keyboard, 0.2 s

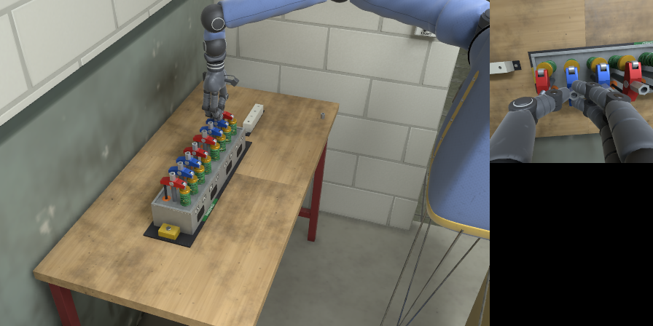R -97 958 1597, 0 100 -1, -46 -1 -89, 1, tips 0 -13 176, 15 10 177, -15 11 178. Base. Camera 1162, 0 60 80, 100 0 0

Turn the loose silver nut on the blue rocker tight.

> d1 s1 e18 x1
